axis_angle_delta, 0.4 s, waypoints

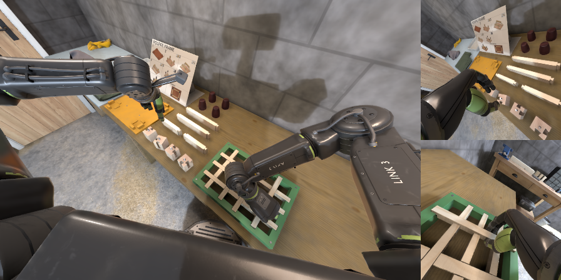R 249 -157 42, 10 -16 -98, -50 -86 9, 13, tips 14 34 125, 22 62 126, 5 62 127, -10 40 66, -21 39 59. L 440 264 254, 0 0 -100, -87 -50 0, 28, tips 15 -25 125, 23 -68 126, 7 -68 126, -10 -40 66, -22 -39 60. Base. Camera 95 16 603, 59 11 -80, 19 -98 0

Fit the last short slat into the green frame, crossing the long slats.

right position: 0.0 0.0 -1.0; rotation: -0.57 -0.82 -0.01 1.5; gripper: 0.0; thumb: 0.2 1.3 -0.4; index: 0.0 -0.6 -0.2; middle: 0.0 -0.5 -0.2; ring: -0.1 0.0 0.0; little: 0.0 0.0 0.0
left position: 0.0 -0.1 0.0; gripper: 2.9; thumb: 0.0 0.0 0.0; index: 0.0 0.0 0.0; middle: 0.0 0.0 0.0; ring: 0.0 0.0 0.0; little: 0.0 0.0 0.0
base: 0.0 0.0 0.0
